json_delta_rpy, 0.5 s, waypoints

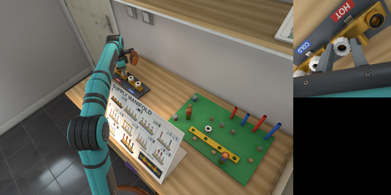R 611 610 78, 0 0 -100, 43 90 0, 33. Base. Camera 269 -177 833, 32 54 -78, 76 -64 -13

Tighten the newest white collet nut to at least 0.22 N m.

{"arm": {"position": {"x": -0.9, "y": -0.1, "z": -0.9}, "rotation": {"roll": -0.1, "pitch": -0.1, "yaw": -68.0}, "grip": 0.21}}
